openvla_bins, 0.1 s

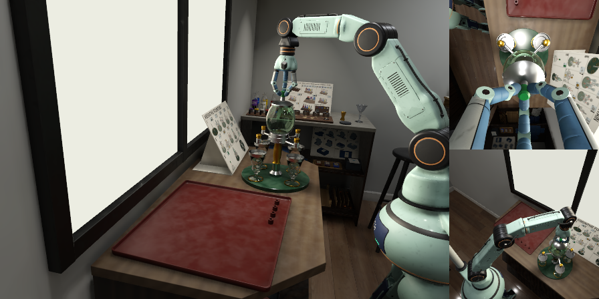R 241 -233 1337, -5 95 31, -71 -25 66, 13, tips 0 -15 144, 12 7 145, -13 7 144. Base. Camera 562, 4 -95 -31

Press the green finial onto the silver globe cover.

128 130 128 128 128 128 0 128 128 128 128 128 128 128 128 128 128 128 128
